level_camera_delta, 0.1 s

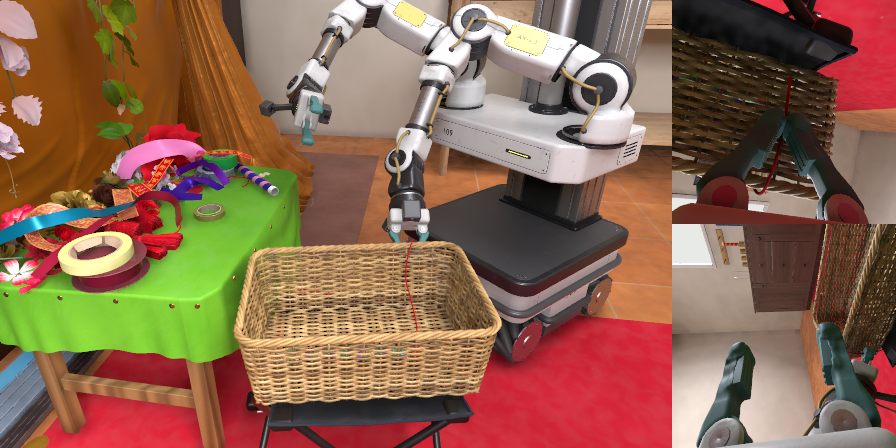R -49 266 918, 13 9 -99, -28 96 5, 50. L 131 474 768, 0 64 -77, 100 4 3, 0. Camera 847, -1 46 89, 100 1 0

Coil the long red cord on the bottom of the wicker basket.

R500500500500500500500 L499459504506504508500
